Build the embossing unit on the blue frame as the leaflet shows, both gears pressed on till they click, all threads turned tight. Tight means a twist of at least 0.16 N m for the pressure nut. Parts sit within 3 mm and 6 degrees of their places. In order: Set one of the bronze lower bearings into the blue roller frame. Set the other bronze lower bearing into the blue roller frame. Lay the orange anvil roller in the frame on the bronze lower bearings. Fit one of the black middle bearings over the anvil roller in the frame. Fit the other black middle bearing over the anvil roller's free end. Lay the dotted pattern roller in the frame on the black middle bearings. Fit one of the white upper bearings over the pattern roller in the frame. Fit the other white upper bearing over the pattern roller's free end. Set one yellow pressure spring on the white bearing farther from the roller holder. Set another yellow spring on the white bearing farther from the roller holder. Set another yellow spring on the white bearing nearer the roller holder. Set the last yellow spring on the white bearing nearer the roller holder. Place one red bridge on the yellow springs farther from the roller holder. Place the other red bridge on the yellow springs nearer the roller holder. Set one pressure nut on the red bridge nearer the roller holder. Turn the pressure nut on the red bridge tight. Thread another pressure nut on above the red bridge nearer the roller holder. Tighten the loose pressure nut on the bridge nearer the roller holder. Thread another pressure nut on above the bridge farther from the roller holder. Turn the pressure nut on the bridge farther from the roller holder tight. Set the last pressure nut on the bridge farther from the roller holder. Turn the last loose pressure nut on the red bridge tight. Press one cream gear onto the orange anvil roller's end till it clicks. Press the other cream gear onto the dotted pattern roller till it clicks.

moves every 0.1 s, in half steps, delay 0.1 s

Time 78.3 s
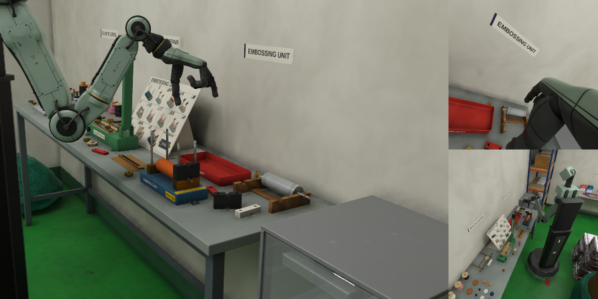C515 R480560615522597503597478513066t519498649i519614650m508553589r487548579e388580597

B500500460
B500500454
R500500498 B500500448
B500500444
B500500440
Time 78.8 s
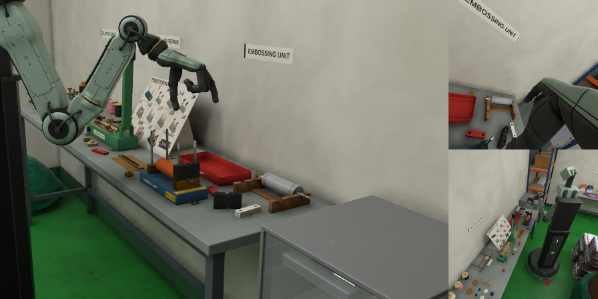C515 R480560591522597500597478498066t519498649i519614650m508553589r487548579e386580588

B500500437
B500500436
B500500435
B500500434
B500500435
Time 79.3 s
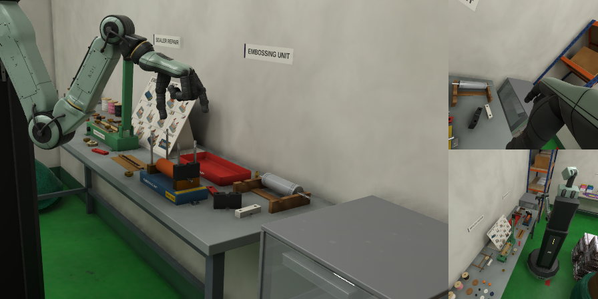C515 R474560556522597494594478474066t519498649i519614650m508553589r487548579e382580576

B500500437
B500500440
B500500443
B500500447
B500500452
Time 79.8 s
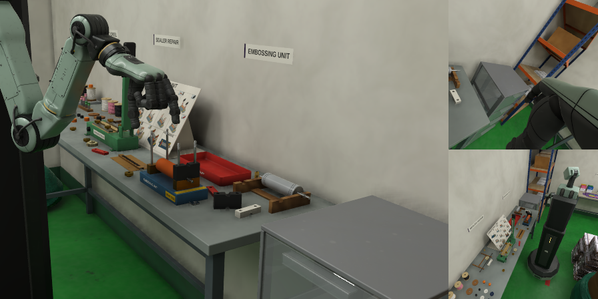C515 R459560524520597489585478452066t519498649i519614650m508553589r487548579e375580565

B500500458
B500500464
B500500471
R501500502 B500500479
B500500487
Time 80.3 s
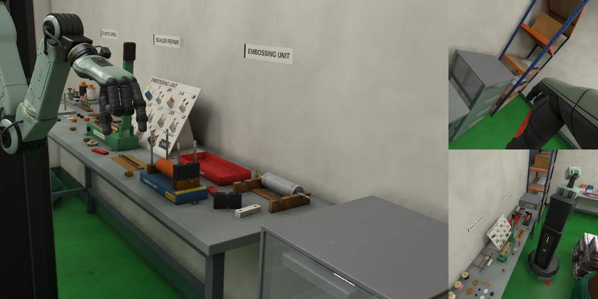C515 R445560506518597487577478440066t519498649i519614650m508553589r487548579e369580559

R501500502 B500500494
B505500503
B516500515
B528501528
R505504494 B538501539
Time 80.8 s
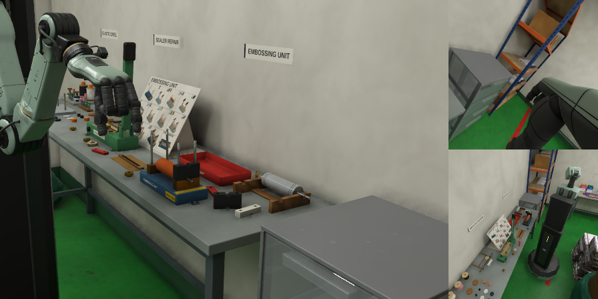C515 R445560503518597486576477439066t519498649i519614650m508553589r487548579e369580556

B547502545
B552502550
B553503551
B552503550
B547502544
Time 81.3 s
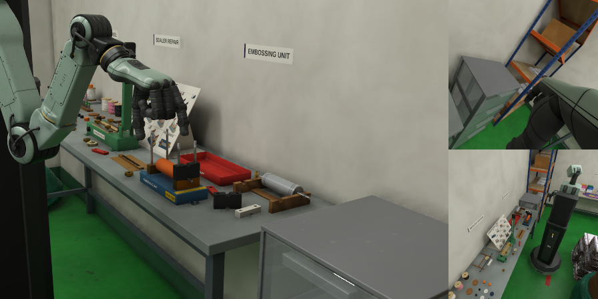C515 R471560499520597490586478454066t519498649i519614650m508553589r487548579e386580539

B539501536
B528501527
B517501517
R495496504
hold
